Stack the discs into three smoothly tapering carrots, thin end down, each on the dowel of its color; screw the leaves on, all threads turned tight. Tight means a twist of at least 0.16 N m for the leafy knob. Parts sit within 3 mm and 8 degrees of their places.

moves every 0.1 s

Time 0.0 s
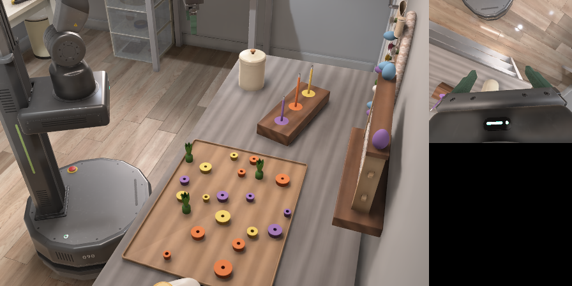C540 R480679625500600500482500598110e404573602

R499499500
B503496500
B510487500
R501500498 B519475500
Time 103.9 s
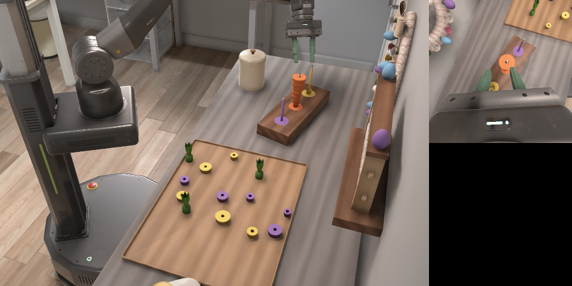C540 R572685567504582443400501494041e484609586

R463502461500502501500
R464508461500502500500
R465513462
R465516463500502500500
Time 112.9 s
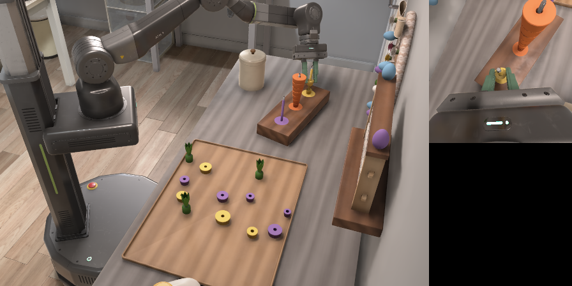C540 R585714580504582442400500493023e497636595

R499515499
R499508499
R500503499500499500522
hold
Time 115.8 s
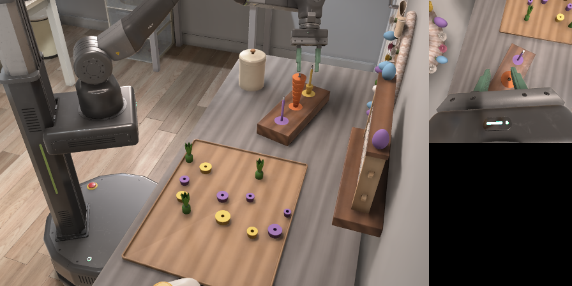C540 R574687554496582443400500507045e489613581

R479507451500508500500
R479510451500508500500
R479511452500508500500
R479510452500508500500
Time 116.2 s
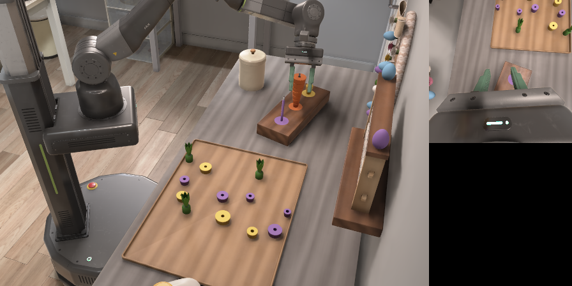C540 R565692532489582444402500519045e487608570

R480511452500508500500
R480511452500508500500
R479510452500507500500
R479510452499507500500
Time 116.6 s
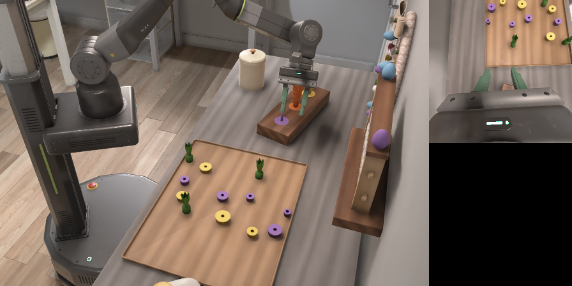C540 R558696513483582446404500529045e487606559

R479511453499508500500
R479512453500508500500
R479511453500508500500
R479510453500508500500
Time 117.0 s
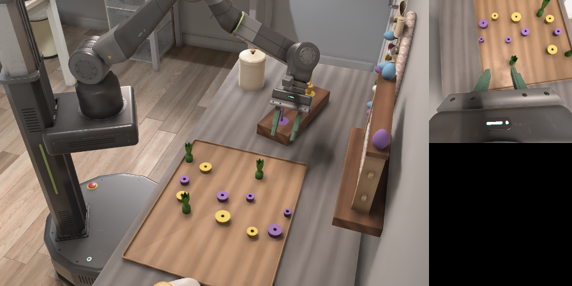C540 R548702489476582448409500542045e487608547

R479510453500507500500
R480510453500507500500
R480511453499508500500
R479511453499508500500
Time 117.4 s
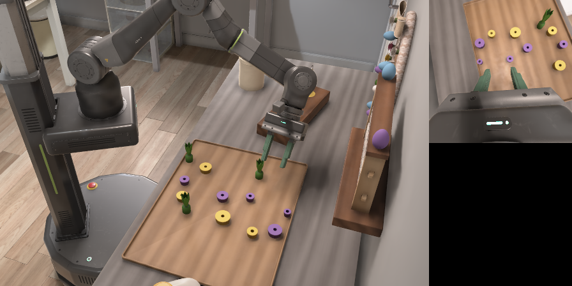C540 R539708468469582452415500553045e487612534

R479510453500508500500
R479510453500508500500
R479511453499507500500
R480511453499507500500
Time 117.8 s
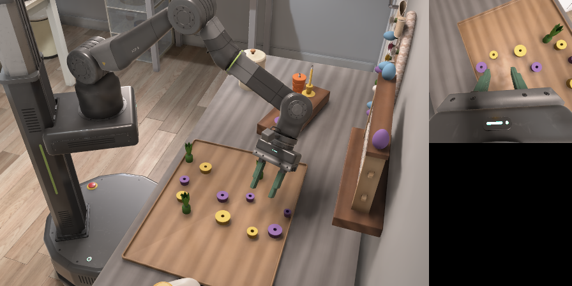C540 R530713446464582455422499563045e487618520

R481512455500507499500
R484517464500506499500
R488520474499504500500
R493518485499502500500
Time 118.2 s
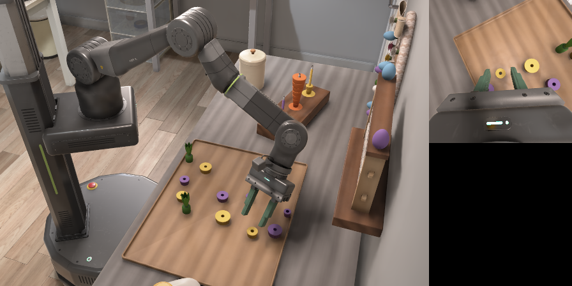C540 R524721431460582459427500569045e487628509

R496514494
R498507499
hold
R499499501500501500500
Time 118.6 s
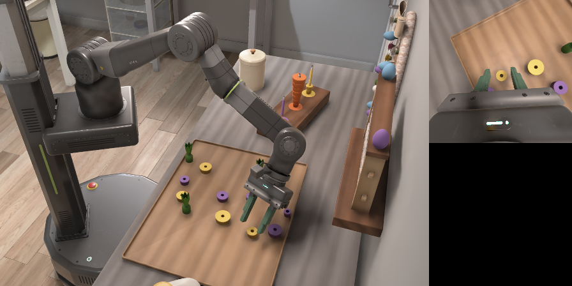C540 R524724430461582459428500569045e487630507

hold
R499499501500500500500
hold
R500502501
R500507501
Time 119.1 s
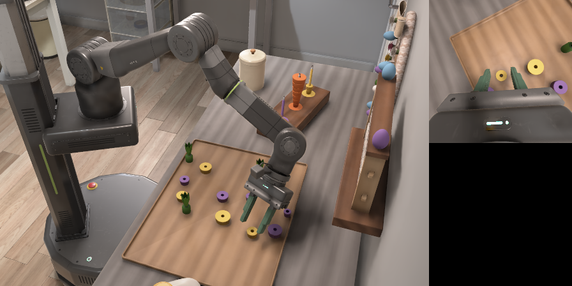C540 R524725430460582459428500569045e487631507

R500512501
R499515501
R499513501
R499508501
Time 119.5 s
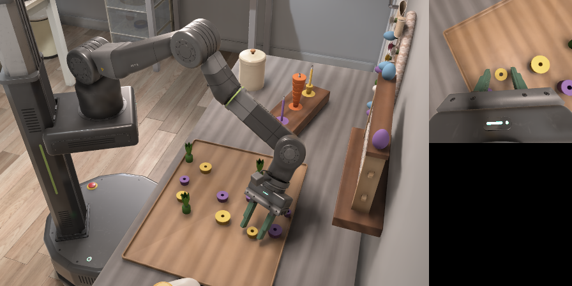C540 R524731430460582459428500569045e489635506

R499503501
hold
R499499501500500500460
R499499501500500500460
R499499501500500500460
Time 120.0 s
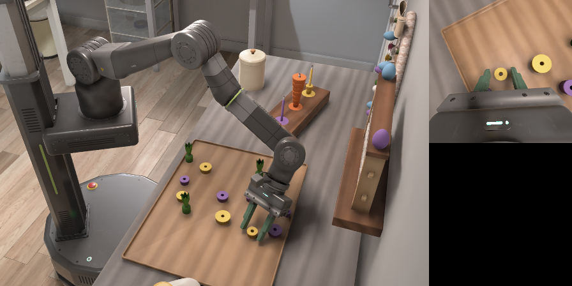C540 R524732430460582459428500569045e489635506

hold
R499499500500500500471
hold
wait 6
R499499502
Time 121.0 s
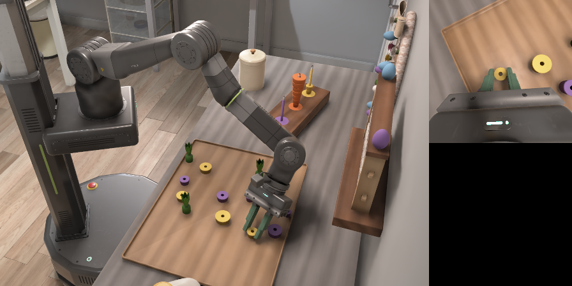C540 R524732430460582459428500569027e489635506

hold
hold
hold
R499488501
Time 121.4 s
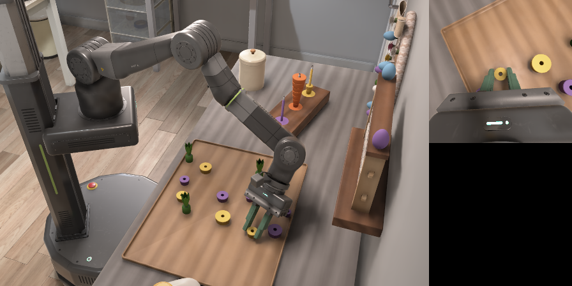C540 R524732431460582459428499569027e489635506

R499477502
R502467508500499499500
R505463515500498500500
R510467528499495500500
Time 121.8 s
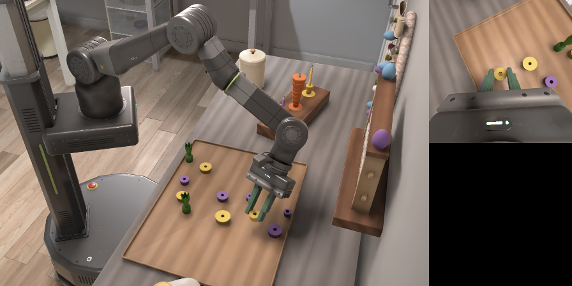C540 R526718435461582458426500567027e487626510

R515477540499493500500
R518483547500493500500
R519486548501493500500
R518487548501493500500
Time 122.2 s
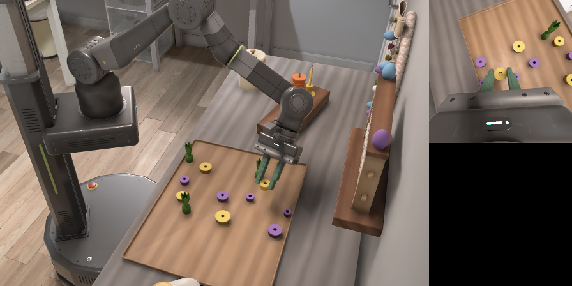C540 R534711456467582453419500558027e487616523

R518488548500493500500
R518487548500492500500
R518487548500492500500
R519487548500493500500
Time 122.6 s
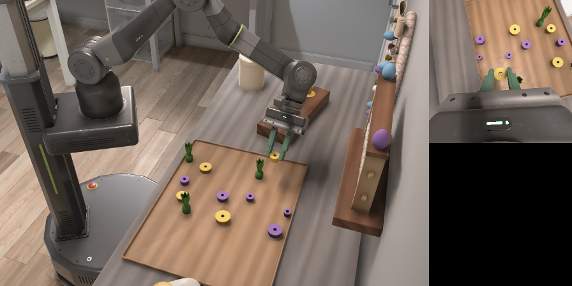C540 R542705477472582449412500548027e487610537

R519487548500493500500
R519487547500492500500
R518487548501492500500
R518487548501492500500
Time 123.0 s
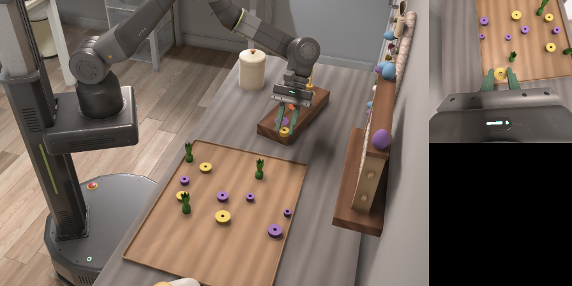C540 R551700498478582447407500538027e487607549

R519487548500492500500
R518488548500493500500
R518488548500493500500
R519487548500492499500
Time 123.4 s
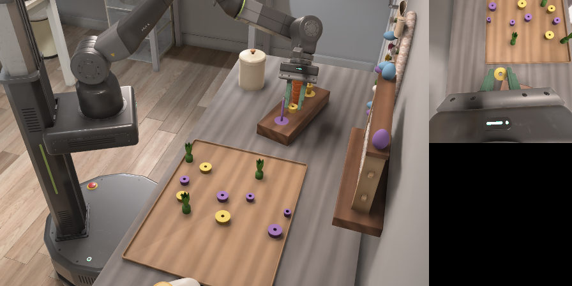C540 R560694520485582444404500526027e487606561

R519487548500492499500
R518487548500493500500
R518488547500493500500
R519488547500492500500
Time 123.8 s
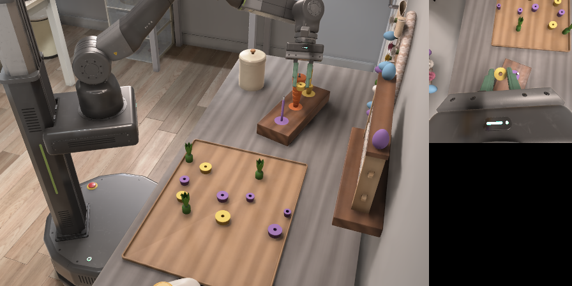C540 R568689541491582443401500515027e487608572

R519488548501492500500
R519489548501492500500
R519490548500492500500
R519494549500492500500
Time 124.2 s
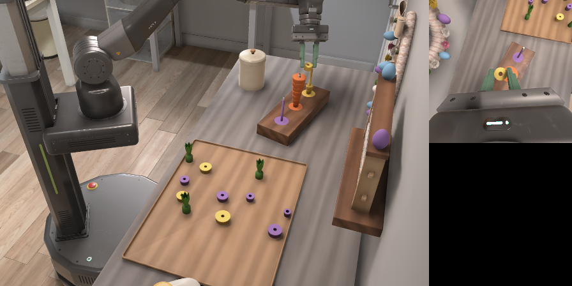C540 R577685563498582443400500503027e489614583

R518497547500492500500
R515504540500494499500
R512511531500495499500
R507514518
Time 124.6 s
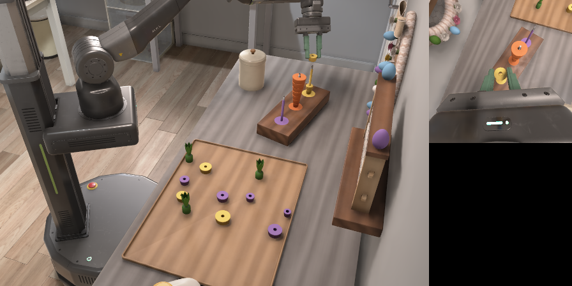C540 R584688580504582442400500494027e493624593

R503512508500498500500
R501507502
hold
hold
hold
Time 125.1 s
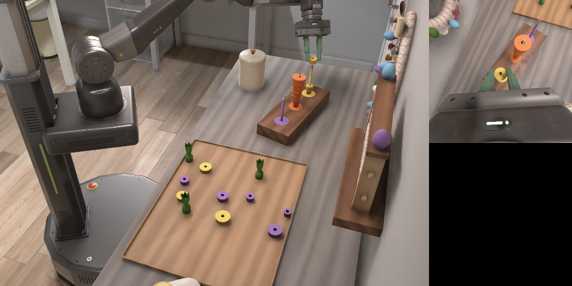C540 R584691581504582443400500492027e494627594

hold
hold
R499499498
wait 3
R499501499
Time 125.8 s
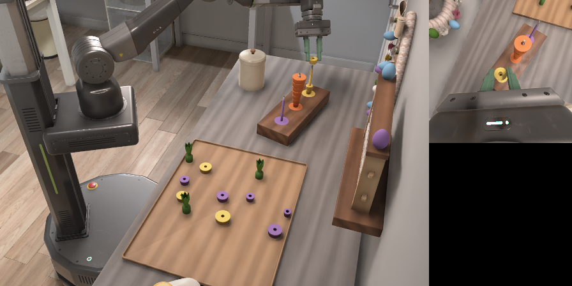C540 R584691581504582443400500492027e494627594

R499502499
R499505499
R499508499
R499511499
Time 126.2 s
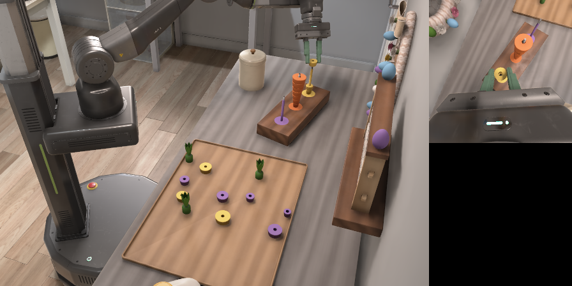C540 R584693580504582442400500492027e494628594

R499513499
R499518499
R499524500
R499528500
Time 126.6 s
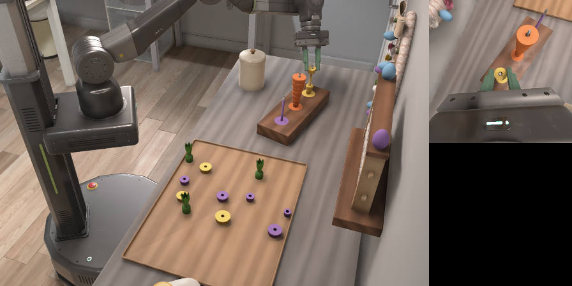C540 R584702580504582442400500492027e495630595

R499527499
R499521499
R499515499
R499509499
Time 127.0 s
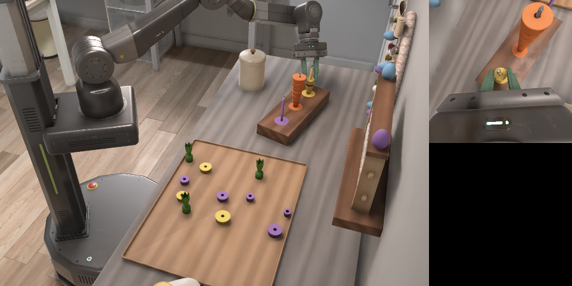C540 R584712580504582442400500492027e497634595

R499505500500500500522
R499502500
hold
hold
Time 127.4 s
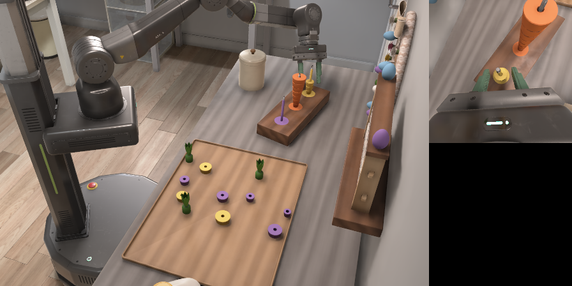C540 R584713580504582442400500492049e497635595

R499499499
hold
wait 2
R499488499
R499476499
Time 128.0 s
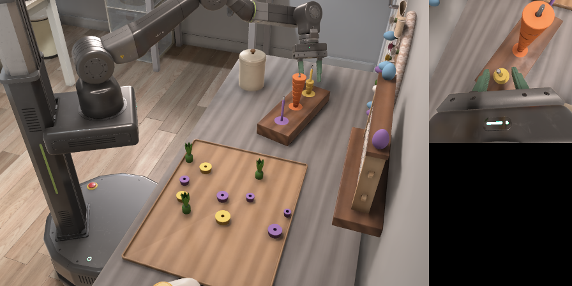C540 R584710580504582442400500492049e497634595

R498464499
R496457497
R488456488500502500500
R478462476500504500500
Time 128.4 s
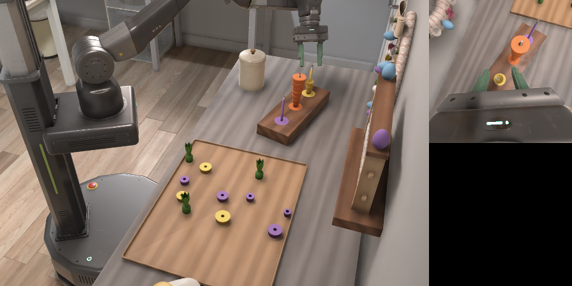C540 R581692577503582442400500494049e493624593

R469474467500504500500
R464486461500505500500
R462494459500505500500
R462499459500505500500
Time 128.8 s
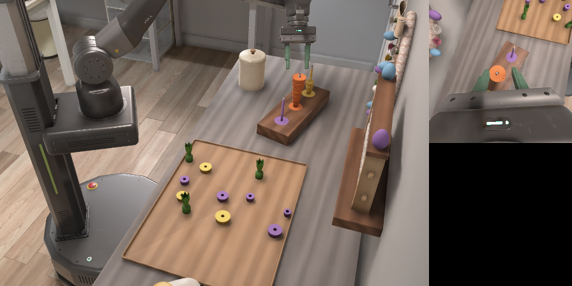C540 R565687559500582442400500501049e483606583

R462503460500506500500
R462508460500506500500
R462511460500505500500
R462511460500505501500
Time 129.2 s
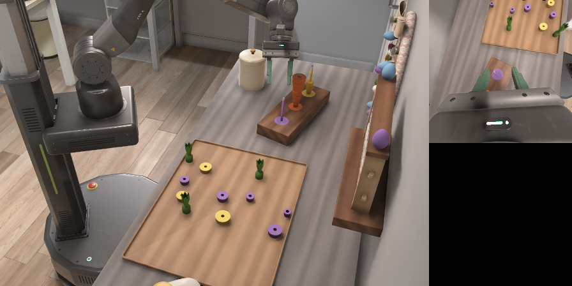C540 R551690544496582443400501509049e475595574

R462511460500505501500
R463511460500505500500
R462511461500506500500
R462511461500506500500
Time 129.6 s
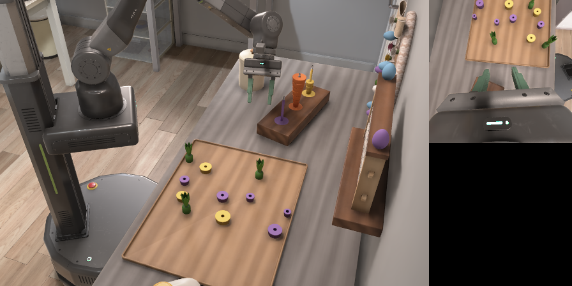C540 R532696523490582444402500518049e469590565

R463511460500505500500
R463511460500505500500
R462511461500505500500
R462511461500505500500
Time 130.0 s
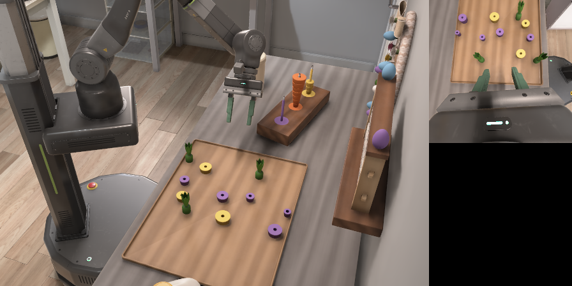C540 R516702505486582445403500525049e465587556

R463511461499505500500
R463511461499505500500
R462511461500505500500
R462511461500505500500
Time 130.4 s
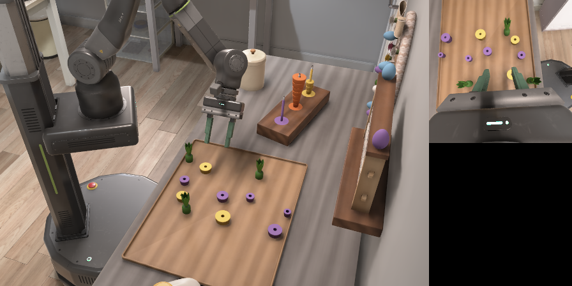C540 R500707488481582446406500533049e462586545

R462511461500505500500
R462512461499505500500
R463512461499506500500
R465514464500505500500
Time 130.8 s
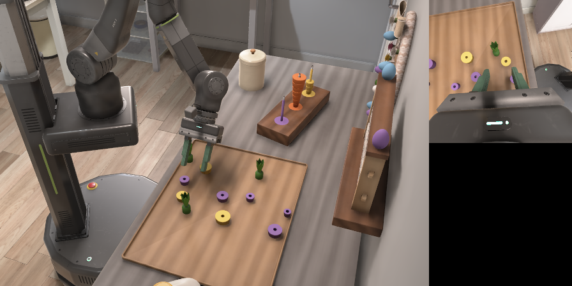C540 R484713470477582448409500541049e460587532

R472520472500504500500
R481525481
R490522491499501500500
R496515497
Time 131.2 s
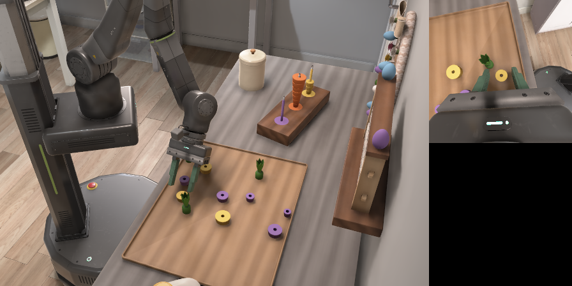C540 R477723462475582448410500544049e462593521

R499507500
hold
R499500501
hold
hold
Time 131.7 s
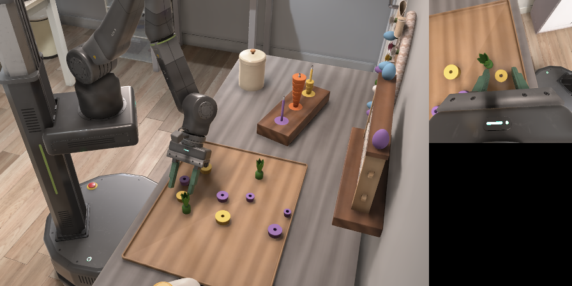C540 R477724462475582448410500543049e463594519

R500504501
R500509501
R500513501
R499514501
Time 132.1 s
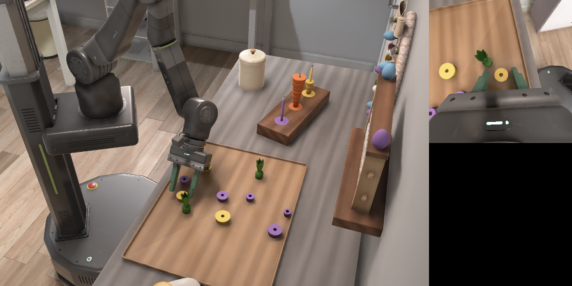C540 R477729462475582448410500544049e465597518

R499512501
R499508501
R499504501
hold
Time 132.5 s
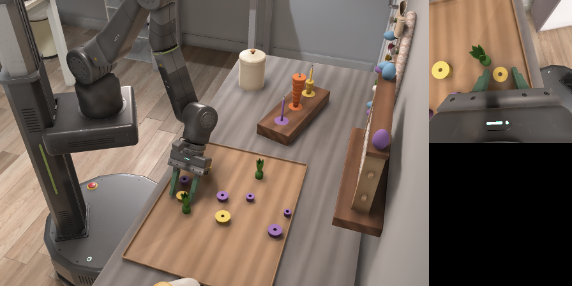C540 R477732463475582448410500544049e467600515

hold
R500499500500500500460
R500499500500500500460
R500500501500500500460
R499499501500500500465
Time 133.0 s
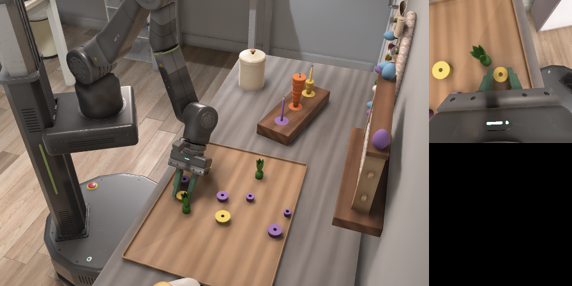C540 R477732462475582448410500543031e467600515

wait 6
R500500501
R500500502
hold
hold
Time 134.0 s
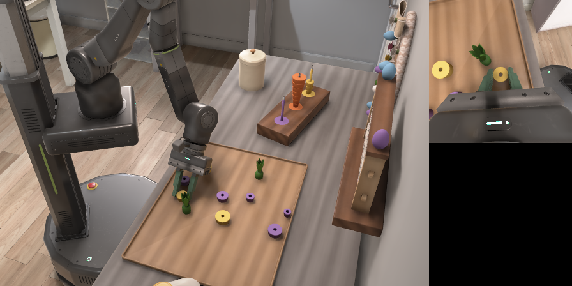C540 R477732463475582448410500544031e467600516

hold
R499489501
R500478502
R502467504
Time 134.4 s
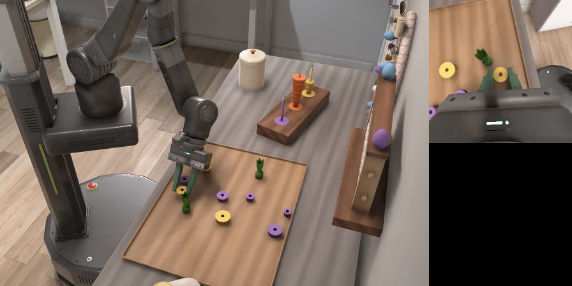C540 R477726463475582448410500543031e465596518

R506461508500499500500
R516465519500498500500
R526473530500497500500
R532481536500495501500
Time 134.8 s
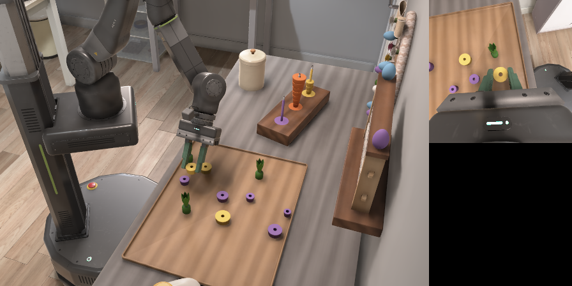C540 R486712473478582447408500540031e460587531

R534486538500495500500
R535488538500495500500
R534488538500495500500
R534488538500495500500
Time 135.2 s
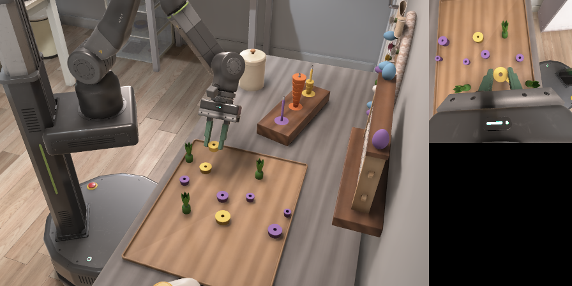C540 R501707490481582445405500532031e462586544

R534487538500496500500
R534488538500496500500
R534488538501495500500
R534488538501495499500
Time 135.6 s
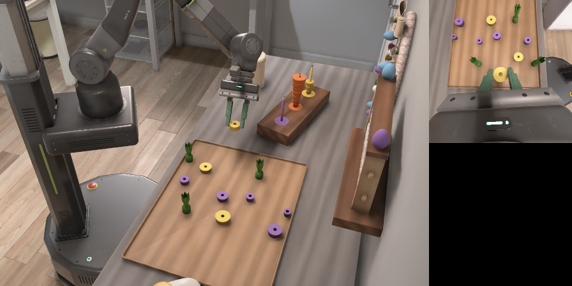C540 R517701507485582445403500525031e465587554

R534487538500495499500
R534487538500495500500
R534488538500495500500
R534488538500495500500
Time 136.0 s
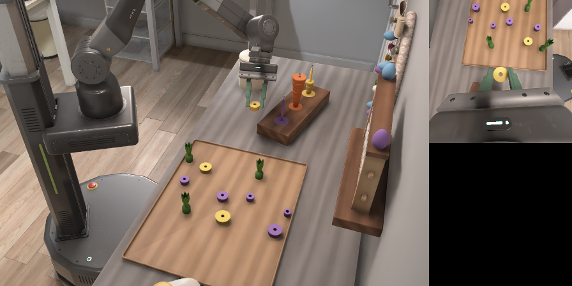C540 R533696524489582443402500518031e468589563

R534488538500495500500
R534488537500495499500
R534488537500495499500
R534487538500495500500
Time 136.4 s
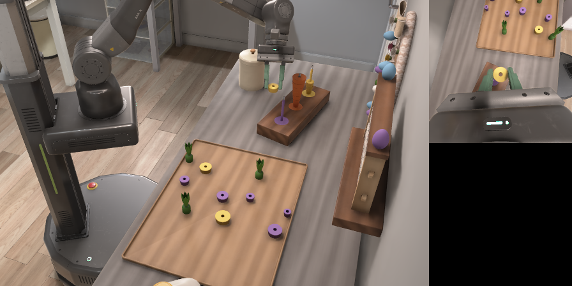C540 R548691541494582443401500510031e473594572

R534487538500495500500
R534488537500495500500
R534489537501495500500
R534491538501495499500
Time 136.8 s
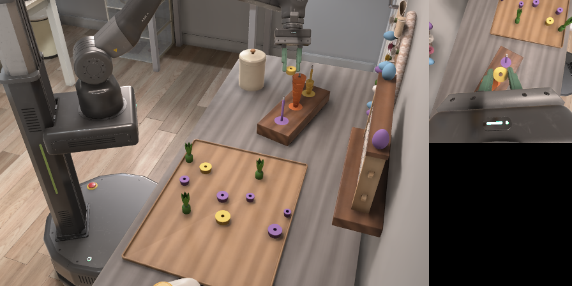C540 R564686558498582443400499503031e480602580

R534493538500495499500
R535496538500495500500
R534499537500495500500
R529505531500496499500
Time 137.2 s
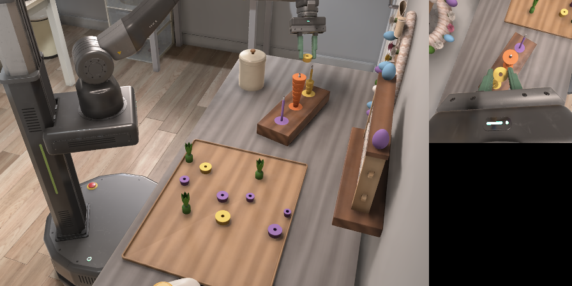C540 R579685575502582443400499496031e489616590

R522511524500497499500
R513514514500498499500
R506512507
R502506502500499500500
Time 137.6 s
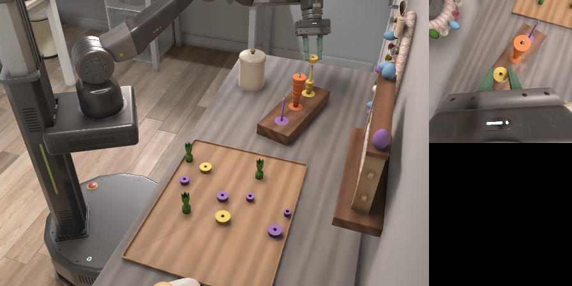C540 R584690581504582443400500493031e494627594

hold
hold
hold
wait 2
R498499498
